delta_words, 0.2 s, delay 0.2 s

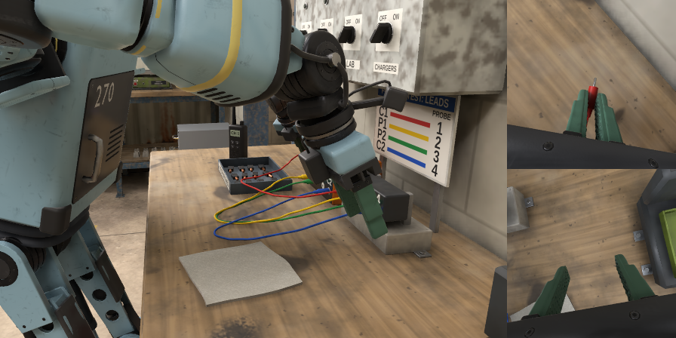R 143 215 518, 41 91 9, 21 0 -98, 60. L 157 307 1260, 41 81 41, 76 -5 -65, 11. Base. Camera 363, 0 28 96, 100 0 0

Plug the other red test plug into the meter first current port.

R right 0 L left 37 up 38 near 104 tipnear 3 cw 7 tipleft 1 close 11
